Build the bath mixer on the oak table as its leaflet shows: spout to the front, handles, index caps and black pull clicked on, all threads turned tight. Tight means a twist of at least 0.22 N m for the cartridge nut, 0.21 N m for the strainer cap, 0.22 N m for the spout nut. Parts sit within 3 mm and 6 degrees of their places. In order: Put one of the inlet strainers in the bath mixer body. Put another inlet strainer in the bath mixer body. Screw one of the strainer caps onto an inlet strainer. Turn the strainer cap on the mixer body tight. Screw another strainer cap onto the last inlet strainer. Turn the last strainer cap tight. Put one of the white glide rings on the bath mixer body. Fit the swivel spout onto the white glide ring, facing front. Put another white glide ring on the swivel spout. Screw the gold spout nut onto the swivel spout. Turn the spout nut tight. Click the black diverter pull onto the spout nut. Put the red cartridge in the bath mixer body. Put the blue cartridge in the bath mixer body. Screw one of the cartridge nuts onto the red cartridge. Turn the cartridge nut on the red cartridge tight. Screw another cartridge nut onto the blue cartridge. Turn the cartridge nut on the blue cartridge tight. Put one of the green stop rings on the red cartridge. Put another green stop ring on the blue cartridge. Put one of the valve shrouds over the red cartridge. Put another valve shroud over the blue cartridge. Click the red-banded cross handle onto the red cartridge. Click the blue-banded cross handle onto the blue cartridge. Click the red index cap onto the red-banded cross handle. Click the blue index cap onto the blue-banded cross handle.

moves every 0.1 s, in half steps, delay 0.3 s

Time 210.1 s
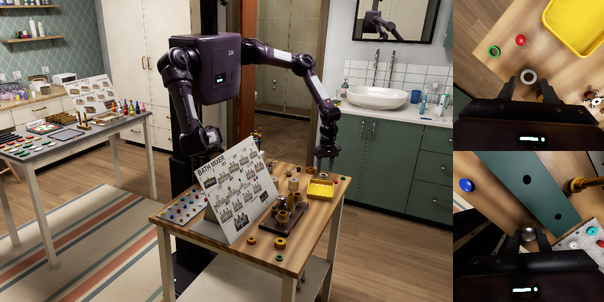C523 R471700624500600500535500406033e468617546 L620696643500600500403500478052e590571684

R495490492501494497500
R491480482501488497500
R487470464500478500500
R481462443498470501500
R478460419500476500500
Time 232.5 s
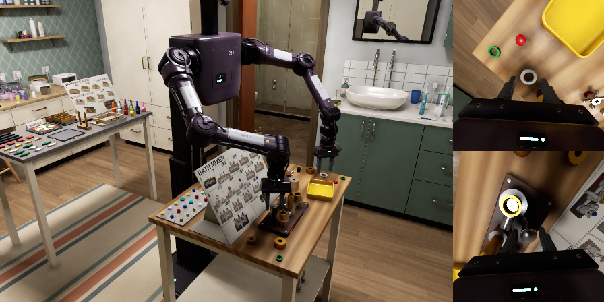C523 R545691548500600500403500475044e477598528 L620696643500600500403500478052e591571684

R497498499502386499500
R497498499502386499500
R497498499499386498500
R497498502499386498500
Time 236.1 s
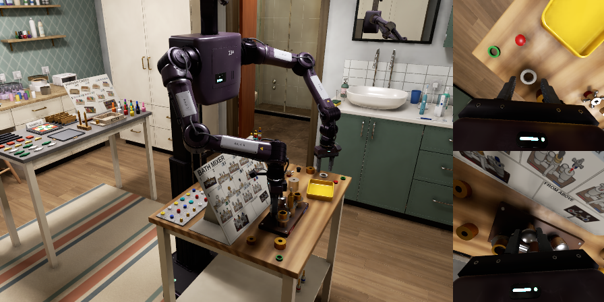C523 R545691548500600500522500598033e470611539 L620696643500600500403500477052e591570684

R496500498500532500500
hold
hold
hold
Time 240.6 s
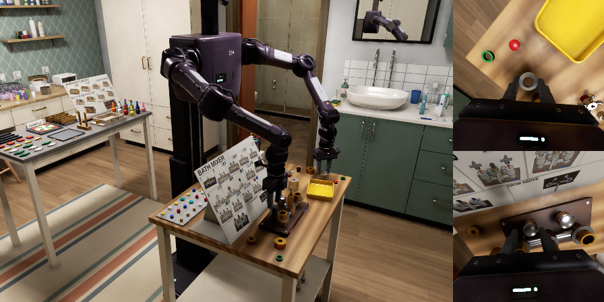C523 R543684545500600500563500577045e487572519 L616696636500600500403500477038e591571682

R425494410500478500500e432472467 L437460407
R423494411500474500500e433468472 L438462409
R420494413500472500500e431474477 L440462408e500494429
R415496421500472500500e418488483 L439462411
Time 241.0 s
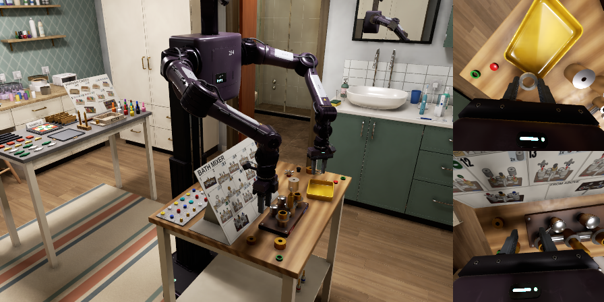C523 R529681528500600500552500586045e472566511 L603687616500600500403500478038e592569673

R408496428500472500500e413496489 L438460409
R398498439500470500500e411494494 L438462409
R394496448500470500500e407496502 L440462408
R389496459498472501500e408492508 L441462410500502500500
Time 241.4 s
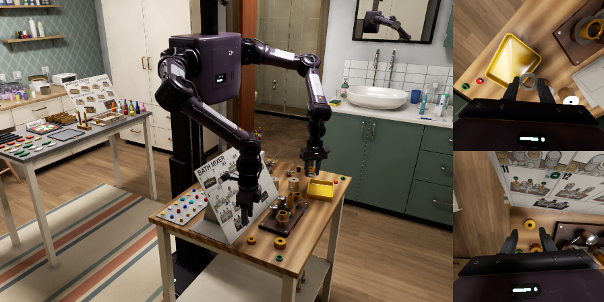C523 R510680510500600500532500595045e453562506 L590678595500600500403500477038e592568658

R385496468498474501500e406496516 L441462410
R387496474500476500500e408492522 L442462411
R389496478500478500500 L441464414
R405496480498482501500 L445470416
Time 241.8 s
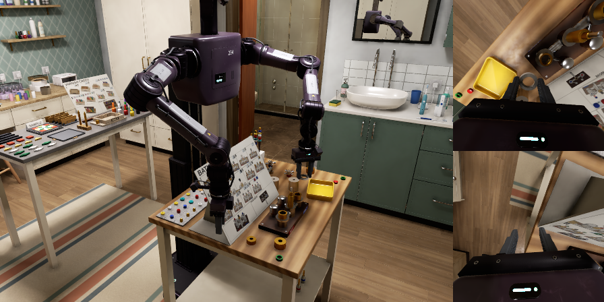C523 R486680499500600500511500599045e430561508 L576670574500600501402500478038e587568639

R421496483498486501500 L452480427
R444496490 L464496447
R467498497500498500500 L479512466497500499500
R487498501 L491532486
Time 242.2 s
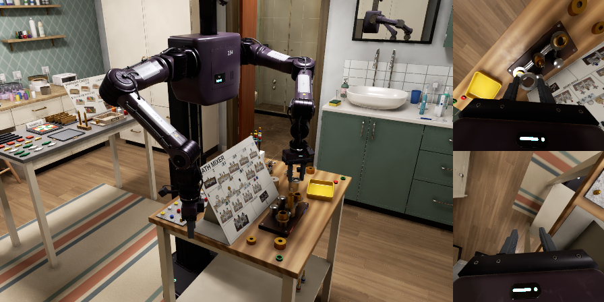C523 R464679494500600500497500600045e413558515 L564664555500600501402500478038e576567622

R497496502 L497546499
L500542504
L500528504500500500500
L499512503
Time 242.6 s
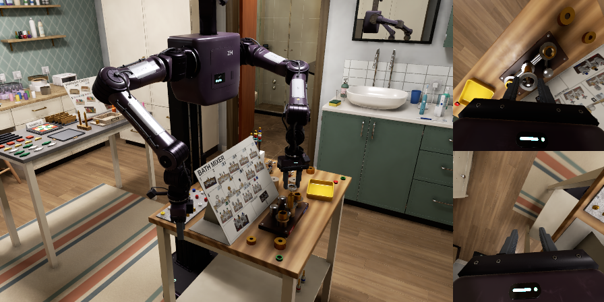C523 R460679493500600500496500600045e410558516 L561669550500600500402500478038e572569617

hold
L498498504
hold
hold
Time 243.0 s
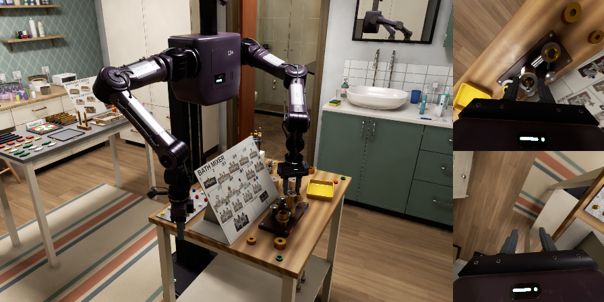C523 R460679493500600500496500600045e410558516 L561674549500600500402500478038e569573616

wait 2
R500498504 L501500506
R501496506
hold
L499498506
hold
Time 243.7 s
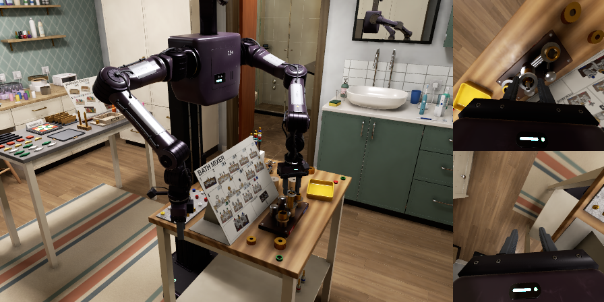C523 R460679493500600500496500600045e410558516 L561674550500600500402500478038e569573616

hold
hold
L500500504
L499504506
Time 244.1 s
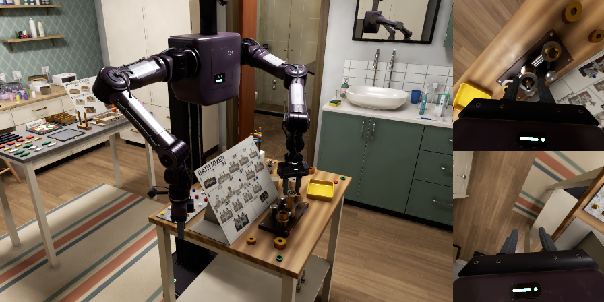C523 R460679493500600500496500600045e410557516 L561674550500600500402500478038e570573617

L499508506
L499510503
L499510503
L499508503
L500508504
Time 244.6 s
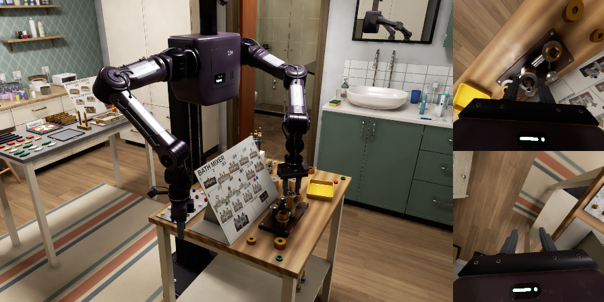C523 R460679493500600500496500600045e410557516 L561676550500600500402500478038e569574616

L500510504
L500510504
L499508503
L499508503
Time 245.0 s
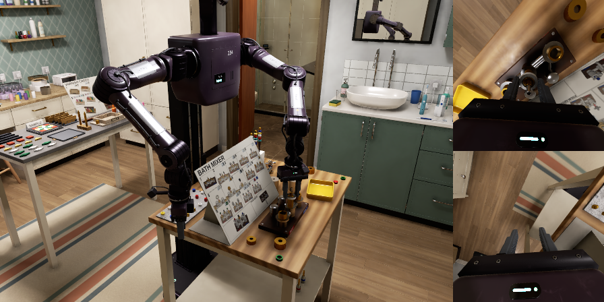C523 R460679493500600500496500600045e410557516 L561679550500600500402500478038e568575616

L499510506
L499510506
L499508503
L499508503
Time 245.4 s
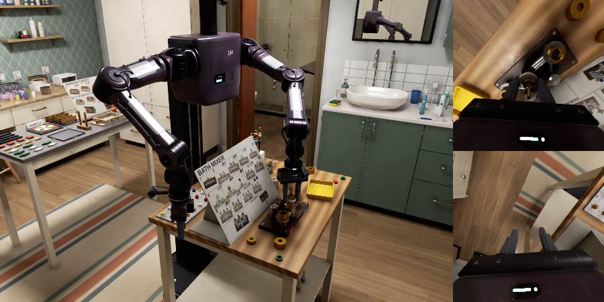C523 R460679493500600500496500600045e410557516 L561681550500600500402500478038e567576616

L499508503
L499510503
L500510504
L500508504
